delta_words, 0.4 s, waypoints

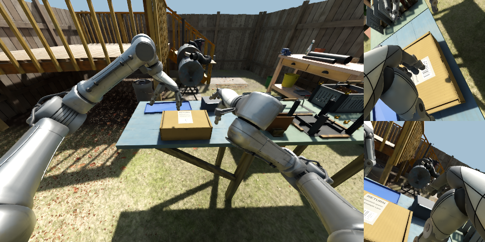R 140 264 458, -18 83 53, 3 -53 85, 104, tips 9 -10 133, 25 108 136, 7 112 136, -12 113 131. L -75 264 486, -25 97 1, -95 -24 -21, 104, tips 9 10 133, 25 -112 135, 7 -113 135, -12 -113 132. Base. Head 0 36. Camera 456, 0 58 81, 100 0 0

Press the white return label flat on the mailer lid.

done
